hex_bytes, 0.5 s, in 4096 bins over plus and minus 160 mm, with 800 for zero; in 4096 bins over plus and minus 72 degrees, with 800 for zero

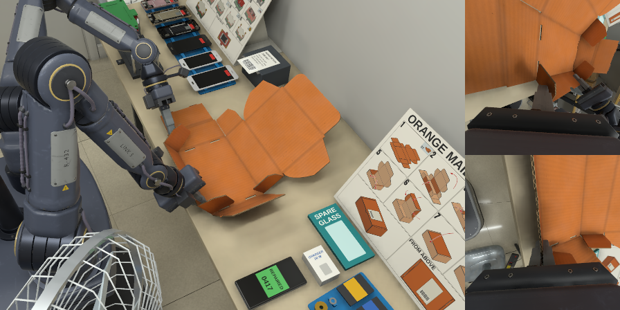R -53 944 657, 47 85 24, 76 -53 39, 3. L -138 917 869, 33 71 -63, 33 -71 -63, 0. Base. Camera 977, 2 76 65, 100 -3 0

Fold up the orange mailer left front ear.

7FB800801800800800FF37FB9E8A25800800800FFF800800800
